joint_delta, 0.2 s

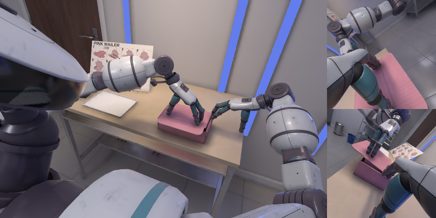R joints 87 41 -36 71 104 -90 -69, 821 -277 878, 1 25 -97, 3 97 25, 119, tips 21 -14 152, 30 130 154, 6 130 154. L joints 105 27 -67 94 92 -72 -30, 722 -80 915, 2 0 -100, 2 100 0, 119, tips 21 14 152, 30 -129 153, 6 -130 155. Torso joints 353. Base. Camera 43 -249 1445, 76 30 -58, 39 -92 4

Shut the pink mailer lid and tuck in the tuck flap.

R505498489498486496504490t500500500i500500500m500493502 L500498499497500499499499t500500500i500500500m501499500 B500500500
